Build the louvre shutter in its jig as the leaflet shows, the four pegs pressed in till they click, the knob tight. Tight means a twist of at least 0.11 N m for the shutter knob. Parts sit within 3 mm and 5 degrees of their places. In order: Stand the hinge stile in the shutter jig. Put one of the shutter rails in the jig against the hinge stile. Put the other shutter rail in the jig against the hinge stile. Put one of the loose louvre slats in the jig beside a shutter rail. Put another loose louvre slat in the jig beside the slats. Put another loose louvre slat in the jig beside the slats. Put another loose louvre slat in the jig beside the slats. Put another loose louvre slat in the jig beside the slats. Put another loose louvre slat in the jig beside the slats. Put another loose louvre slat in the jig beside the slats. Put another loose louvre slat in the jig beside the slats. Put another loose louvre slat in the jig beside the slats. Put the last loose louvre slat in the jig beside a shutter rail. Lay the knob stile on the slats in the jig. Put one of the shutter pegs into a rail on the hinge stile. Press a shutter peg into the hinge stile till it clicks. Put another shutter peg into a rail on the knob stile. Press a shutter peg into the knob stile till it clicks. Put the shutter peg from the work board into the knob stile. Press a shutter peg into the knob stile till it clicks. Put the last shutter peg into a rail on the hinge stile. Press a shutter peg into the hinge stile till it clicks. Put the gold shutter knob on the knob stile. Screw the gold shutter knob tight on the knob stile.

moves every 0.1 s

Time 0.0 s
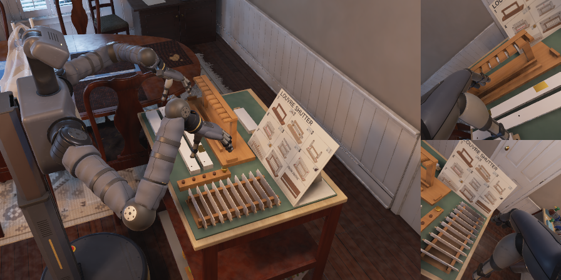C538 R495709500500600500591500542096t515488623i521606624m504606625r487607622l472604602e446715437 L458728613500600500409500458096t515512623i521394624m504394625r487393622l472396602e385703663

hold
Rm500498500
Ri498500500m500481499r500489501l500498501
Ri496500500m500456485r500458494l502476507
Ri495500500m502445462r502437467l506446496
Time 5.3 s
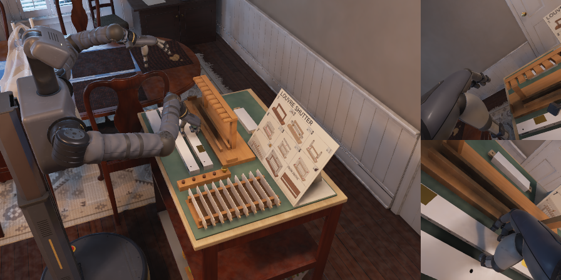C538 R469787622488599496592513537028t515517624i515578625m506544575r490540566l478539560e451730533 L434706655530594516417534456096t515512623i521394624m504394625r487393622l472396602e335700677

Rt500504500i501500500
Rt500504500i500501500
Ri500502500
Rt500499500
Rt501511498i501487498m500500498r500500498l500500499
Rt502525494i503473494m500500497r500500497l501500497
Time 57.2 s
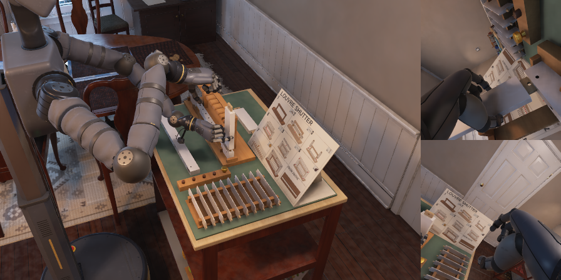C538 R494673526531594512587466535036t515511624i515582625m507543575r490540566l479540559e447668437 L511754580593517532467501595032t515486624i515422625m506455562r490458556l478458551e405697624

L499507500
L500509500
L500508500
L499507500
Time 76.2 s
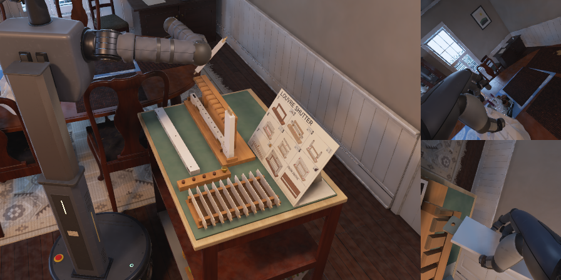C538 R485717674564568464530521593032t514514624i514578625m507545562r490543556l478542550e484672598 L289672710502594535495535406043t515493624i515414625m506457574r490460566l478461559e217656632

R460508498502487486500
R462510499503487486500
R466513499503488486500
R468516499504488486500
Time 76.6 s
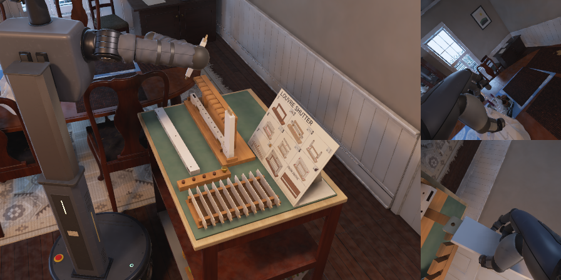C538 R470721674582554481515511598032t514514624i514578625m507545562r490543556l478542550e482678602 L289672710502594535495535406043t515493624i515414625m506457574r490460566l478461559e217656632

R471519500504487486500
R474521501504487486500
R478523503504487487500
R481526505505486487500
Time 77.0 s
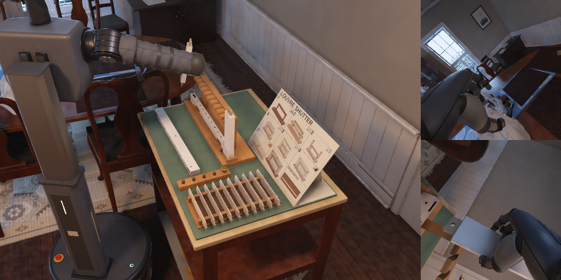C538 R460730676593536502497503600032t514514624i514578625m507545562r490543556l478542550e478688605 L289672710502594535495535406043t515493624i515414625m506457574r490460566l478461559e217656632

R486529507505486487500
R493532509504486488500e494513502
R507535515503487490500e497507500
R520536519503488493500e499503498
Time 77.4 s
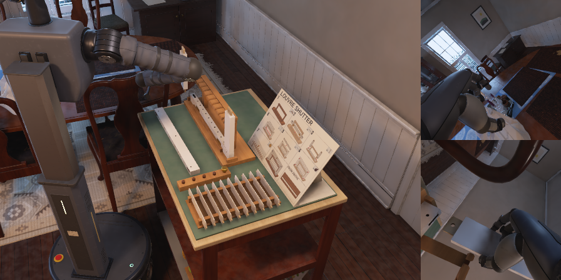C538 R458742681596521520479500598032t514514624i514578625m507545562r490543556l478542550e475694606 L289672709502594535495535406043t515493624i515414625m506457574r490460566l478461559e217656632

R526528517501493497500
R526516513500497499500
R516506507
R505501502
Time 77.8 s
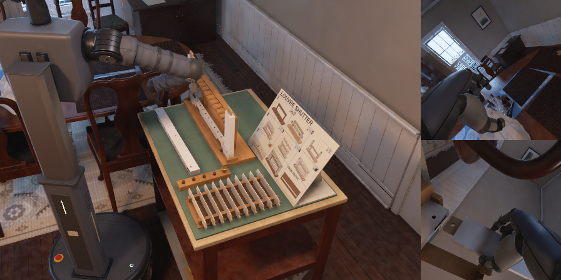C538 R468750687595517527473500596032t514514624i514578625m507545562r490543556l478542550e475694605 L290672710502594535495535406043t515493624i515414625m506457574r490460566l478461559e217656632

hold
hold
R503503498500499500500
R505506496500497500500
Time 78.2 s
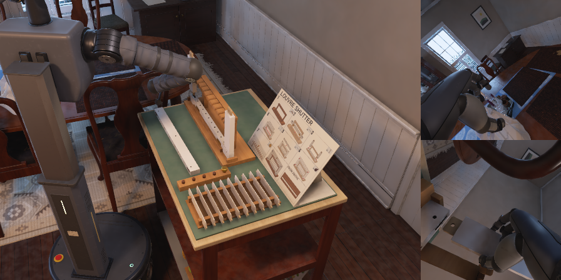C538 R468751687594518528472500596032t514514624i514578625m507545562r490543556l478542550e476693605 L289672710502594535495535406043t515493624i515414625m506457574r490460566l478461559e217656632

R504507496
R502506498
R500506500
R499506500
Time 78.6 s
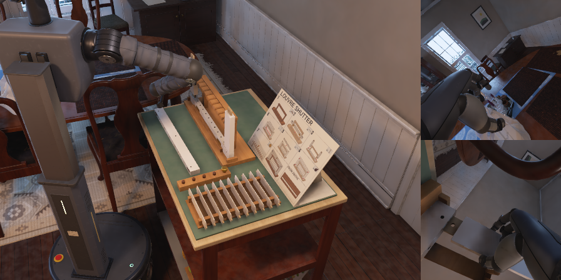C538 R469754686594518529470500595032t514514624i514578625m507545562r490543556l478542550e476694604 L289672709502594535495535406043t515493624i515414625m506457574r490460566l478461559e217656632

hold
R500501500
hold
hold
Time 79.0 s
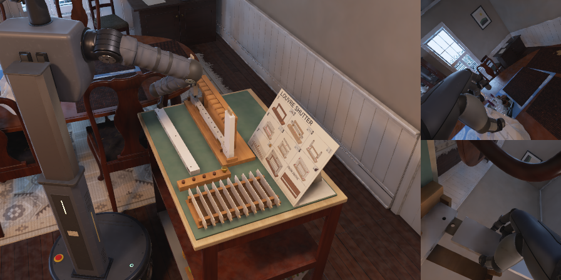C538 R469755686594518529470500595032t514514624i514578625m507545562r490543556l478542550e475695604 L289672710502594535495535406043t515493624i515414625m506457574r490460566l478461559e217656632

R500503500
R500507500
R499509500
R499509499
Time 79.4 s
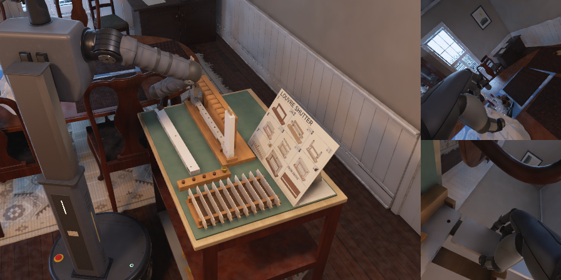C538 R469758686594518529470500596032t514514624i514578625m507545562r490543556l478542550e474696605 L289672710502594535495535406043t515493624i515414625m506457574r490460566l478461559e217656632

R500507499
R500505500
R500503500
hold
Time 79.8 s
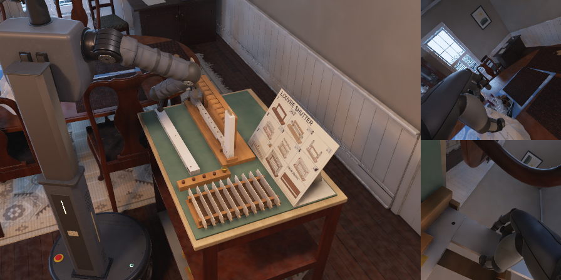C538 R469759686594517529470499596032t513514624i514578625m507545562r490543556l478542550e473697605 L289672709502594535495535406043t515493624i515414625m506457574r490460566l478461559e217656632

hold
Rt501516498i503484498
Rt501500500i501500500
Rt500498500i500501500
Rt500497500i499502500
Rt500497500i500503500
Rt500494500i500507500m500499503r500499502l500499501
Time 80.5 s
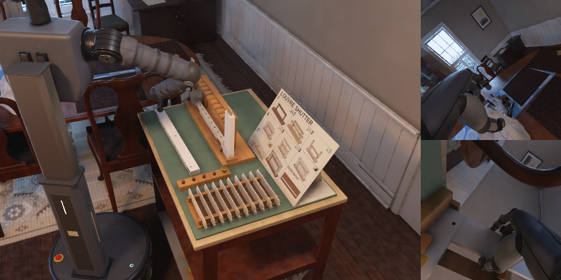C538 R469760686594518529470500595038t513510624i514582625m507545563r490543556l478542550e473697605 L289672710502594535495535406043t515493624i515414625m506457574r490460566l478461559e217656632

Rt501496500i501506500m500499506r500500504l500498505
Rr500499504l500499504
Rm500500506r500497504l501498504
Rt501500500m500500506r500497504l501499504
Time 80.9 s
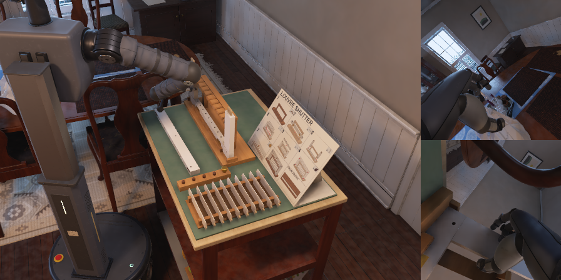C538 R469760686594518529470500595044t514506624i515587625m507544569r490541561l478540555e473697605 L289672709502594535495535406043t515493624i515414625m506457574r490460566l478461559e217656632

R498499499t501501500r500499505l501499504
R493498497
R486498494m500500501r500500502l500500502
R478499492r500500501
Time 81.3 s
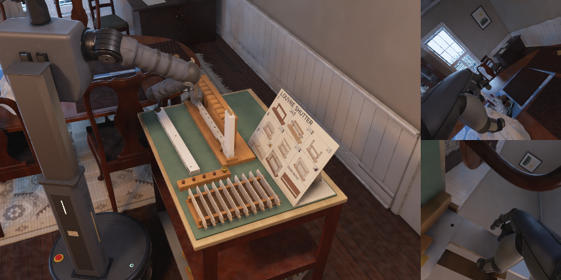C538 R465759684594518529470499595043t515507624i515587625m507544574r490540566l479539559e473698605 L289672710502594535495535406043t515493624i515414625m506457574r490460566l478461559e217656632

R479497491500502504500e497503503
R488492492501504510500e503495499
R496486493502506515500e507489495
R498482493503508516500
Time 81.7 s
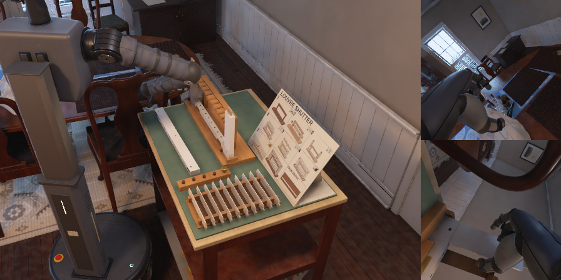C538 R460755681592533523477494597043t515507624i515587625m507544574r490540566l479539560e474697604 L289672710502594535495535406043t515493624i515414625m506457574r490460566l478461559e217655632

R497478494503509516500
R496476495503510516500
R496474497503510515500
R495473499503510515500
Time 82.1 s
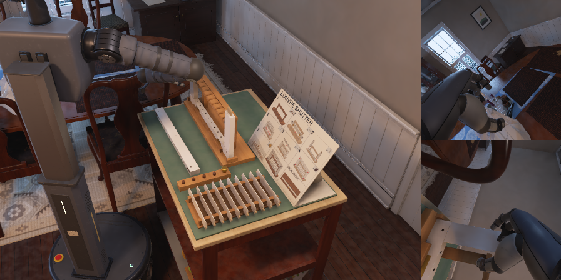C538 R458745678584553513494486599043t515507624i515587625m507544574r490540566l479539560e477692602 L289672709502594535495535406043t515493624i515414625m506457574r490460566l478461559e217655632

R494470501504510515500
R492468504505509515500
R492466507505508515500
R491463510506507516500e503488507
